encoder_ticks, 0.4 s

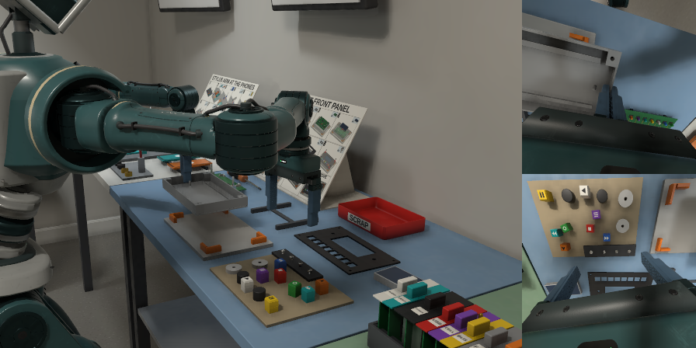R joints 91 73 -91 112 -89 90 -141, 403 -347 128, -1 0 -100, 0 100 0, 110. L joints 82 31 -86 104 83 -92 62, 431 95 95, 0 1 -100, 19 98 1, 2. Torso joints 380. Base. Camera -311 -1129 507, 61 75 -27, 78 -63 0
3089,2882,1008,3324,1034,3073,441,110,2983,2405,1066,3235,2994,1004,2751,2,380,0,0,2048

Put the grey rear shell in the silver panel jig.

3088,2882,1008,3324,1034,3072,441,110,2964,2287,1041,3185,2968,1029,2815,0,380,0,0,2048
